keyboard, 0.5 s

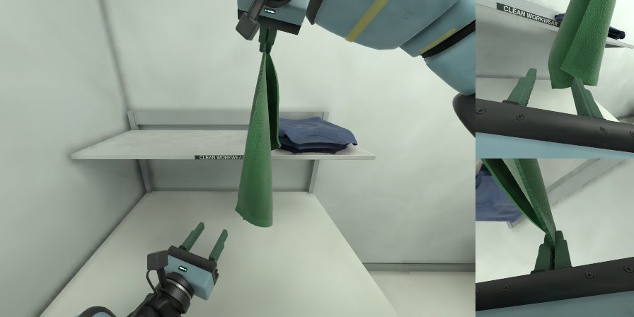R 63 -83 447, 4 45 89, -95 -25 17, 3. L -64 331 318, 36 -10 93, 93 0 -36, 55. Base. Head 0 23. Camera 1447, 0 39 92, 100 0 0

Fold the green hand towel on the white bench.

R> x3
